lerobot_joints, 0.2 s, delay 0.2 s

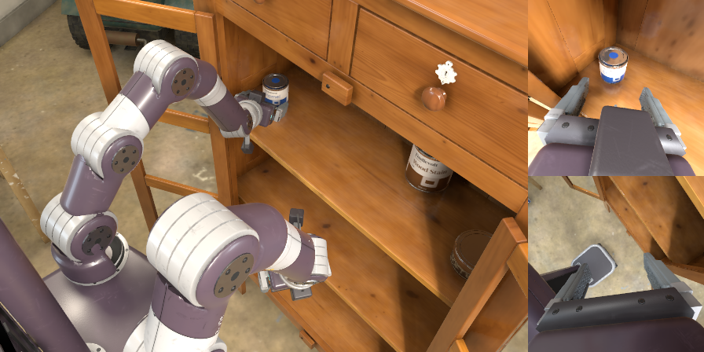R joints -6 -6 17 138 49 24 80, 322 -92 1081, 20 33 -92, 88 -47 3, 94. L joints 8 38 13 102 33 -39 -22, 628 346 1066, 77 45 -45, 47 -88 -9, 94. Torso joints 772. Camera -16 -436 1919, 42 52 -75, 77 -64 -1
{"right_j1.pos": -6.1, "right_j2.pos": -6.1, "right_j3.pos": 16.9, "right_j4.pos": 138.3, "right_j5.pos": 48.7, "right_j6.pos": 24.1, "right_j7.pos": 80.1, "right_grip.pos": 100, "left_j1.pos": 8.1, "left_j2.pos": 38.5, "left_j3.pos": 12.7, "left_j4.pos": 101.8, "left_j5.pos": 32.5, "left_j6.pos": -39.3, "left_j7.pos": -21.6, "left_grip.pos": 100, "t1.pos": 771.7}

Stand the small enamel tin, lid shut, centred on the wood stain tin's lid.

{"right_j1.pos": -6.0, "right_j2.pos": -6.2, "right_j3.pos": 16.9, "right_j4.pos": 138.4, "right_j5.pos": 48.7, "right_j6.pos": 24.1, "right_j7.pos": 80.1, "right_grip.pos": 100, "left_j1.pos": 7.1, "left_j2.pos": 45.2, "left_j3.pos": 11.6, "left_j4.pos": 94.2, "left_j5.pos": 40.1, "left_j6.pos": -43.7, "left_j7.pos": -20.1, "left_grip.pos": 100, "t1.pos": 771.7}
